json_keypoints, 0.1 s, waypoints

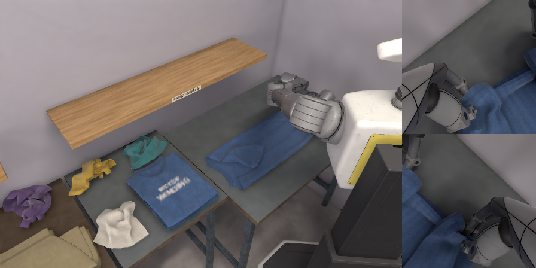R 646 -17 17, -18 15 -97, 76 -60 -23, 1, tips 18 47 131, 25 64 134, 7 64 134, -12 62 132. L 776 112 18, -17 16 -97, -71 66 23, 2, tips 18 -46 131, 25 -63 134, 6 -65 134, -11 -63 132. Base. Camera -689 521 1139, 74 5 -67, 7 -100 0
{"right": {"points": [668.0, -35.2, 133.9, 638.2, -10.8, 19.8, 654.4, -23.6, 14.8], "thumb": [18.2, 46.8, 130.7], "index": [25.1, 64.4, 134.0], "middle": [6.6, 64.2, 133.9], "ring": [-11.5, 62.4, 131.5]}, "left": {"points": [796.5, 92.3, 134.4, 768.3, 118.7, 20.2, 783.6, 104.4, 15.2], "thumb": [18.2, -46.4, 130.7], "index": [24.9, -63.4, 133.9], "middle": [5.8, -64.9, 133.9], "ring": [-11.0, -62.5, 131.9]}, "base": [0.0, 0.0, 0.000]}

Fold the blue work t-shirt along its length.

{"right": {"points": [666.7, -33.7, 131.1, 636.9, -9.6, 17.0, 652.2, -21.6, 12.2], "thumb": [21.3, 72.9, 117.7], "index": [22.3, 45.3, 127.2], "middle": [5.7, 55.7, 130.9], "ring": [-11.5, 60.9, 131.5]}, "left": {"points": [794.0, 94.3, 132.6, 767.7, 119.8, 17.9, 781.9, 106.5, 13.4], "thumb": [20.7, -72.4, 117.7], "index": [21.9, -45.4, 126.9], "middle": [5.9, -56.0, 130.2], "ring": [-11.0, -61.3, 131.3]}, "base": [-0.1, 0.0, 0.000]}
